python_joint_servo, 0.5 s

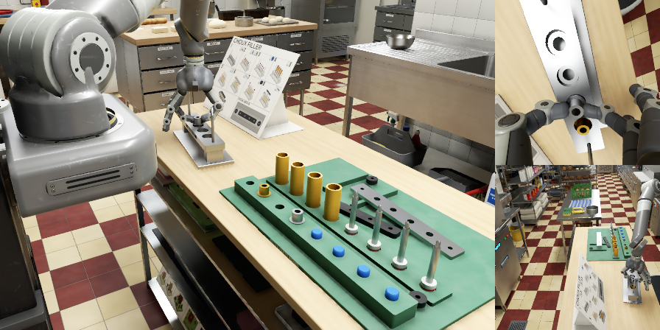R joints -30 62 34 76 -55 62 -98, 481 508 921, 0 0 -100, -90 44 0, 17, tips 0 -23 157, 30 94 176, 0 17 159, -30 94 176. Torso joints 869. Base. Camera -19 -650 1375, 46 78 -44, 86 -51 0
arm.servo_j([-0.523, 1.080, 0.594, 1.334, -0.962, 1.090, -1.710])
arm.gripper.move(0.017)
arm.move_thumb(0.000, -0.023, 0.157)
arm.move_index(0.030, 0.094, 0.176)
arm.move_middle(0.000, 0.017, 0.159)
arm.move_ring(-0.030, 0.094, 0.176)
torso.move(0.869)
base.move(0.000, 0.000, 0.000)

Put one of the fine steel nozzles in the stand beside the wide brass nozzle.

arm.servo_j([-0.511, 1.096, 0.612, 1.331, -0.991, 1.089, -1.696])
arm.gripper.move(0.002)
arm.move_thumb(0.000, -0.017, 0.154)
arm.move_middle(0.000, 0.007, 0.154)
